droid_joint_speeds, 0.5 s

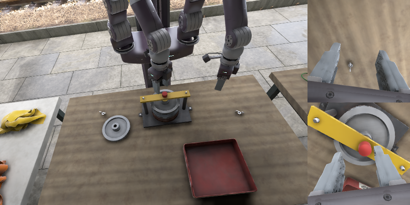R joints -27 19 11 101 0 48 -14, 407 -11 216, 0 -1 -100, -67 74 -1, 48. L joints 12 14 17 110 0 39 49, 400 265 186, 0 0 -100, -87 48 0, 58. Torso joints 752. Base. Camera 855 -45 716, -59 -1 -81, 9 99 -8

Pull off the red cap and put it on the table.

[-0.05, 0.04, 0.01, -0.03, -0.01, -0.03, 0.10, 0.49, -0.02, -0.04, -0.01, 0.03, 0.00, 0.02, 0.01, 0.38, 0.000, 0.000, 0.000, 0.000]
